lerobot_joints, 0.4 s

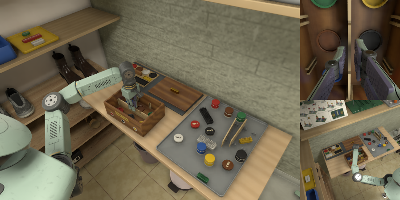R joints -47 105 79 93 75 100 57, 747 -7 72, 1 2 -100, -96 28 0, 15. Torso joints 593. Base. Camera 87 -480 864, 64 35 -69, 41 -91 -8
{"j1.pos": -47.4, "j2.pos": 104.9, "j3.pos": 79.3, "j4.pos": 93.5, "j5.pos": 75.4, "j6.pos": 100.0, "j7.pos": 57.4, "grip.pos": 12, "t1.pos": 592.6, "forward.pos": 0.0, "left.pos": 0.0, "turn_left.pos": 0.0}

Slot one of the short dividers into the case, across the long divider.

{"j1.pos": -42.4, "j2.pos": 110.4, "j3.pos": 77.0, "j4.pos": 90.3, "j5.pos": 70.1, "j6.pos": 102.9, "j7.pos": 44.5, "grip.pos": 18, "t1.pos": 592.5, "forward.pos": 0.0, "left.pos": 0.0, "turn_left.pos": 0.0}
